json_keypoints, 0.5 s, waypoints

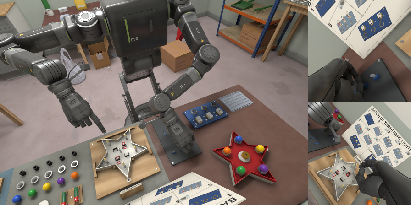R 400 -331 951, 0 0 -100, 94 34 0, 0, tips 33 78 94, 29 110 121, 5 40 64, -10 38 59, -22 37 54. L 568 -21 803, 12 28 -95, -99 -8 -15, 0, tips 18 -40 105, 19 -51 107, 7 -43 72, -10 -40 64, -21 -40 58. Base. Camera 817 -205 1420, -65 20 -74, 37 93 -8
{"right": {"points": [399.6, -331.2, 1071.2, 390.5, -334.2, 951.1, 409.3, -327.3, 951.2], "thumb": [33.1, 78.0, 94.0], "index": [28.5, 109.9, 121.0], "middle": [5.2, 40.0, 64.1], "ring": [-10.1, 37.9, 58.7], "little": [-22.1, 37.1, 54.2]}, "left": {"points": [552.8, -55.1, 916.9, 557.8, -22.0, 801.2, 577.5, -20.4, 804.2], "thumb": [17.6, -39.6, 105.4], "index": [19.2, -51.5, 107.4], "middle": [6.6, -43.4, 71.5], "ring": [-9.7, -40.3, 63.9], "little": [-21.1, -39.5, 57.7]}, "base": [0.0, 0.0, 0.000]}

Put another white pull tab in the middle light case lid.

{"right": {"points": [399.6, -331.1, 1071.2, 390.5, -334.1, 951.2, 409.3, -327.2, 951.3], "thumb": [33.3, 77.7, 94.2], "middle": [5.2, 39.4, 64.5], "ring": [-10.1, 38.1, 58.7], "little": [-21.8, 37.1, 54.1]}, "left": {"points": [530.6, -9.1, 936.9, 535.6, 24.0, 821.3, 555.3, 25.6, 824.3], "thumb": [18.7, -43.7, 103.8], "index": [19.4, -48.3, 105.5], "middle": [6.5, -43.5, 65.9], "ring": [-9.7, -40.3, 58.5], "little": [-21.1, -40.7, 53.7]}, "base": [-0.1, 0.0, 0.000]}
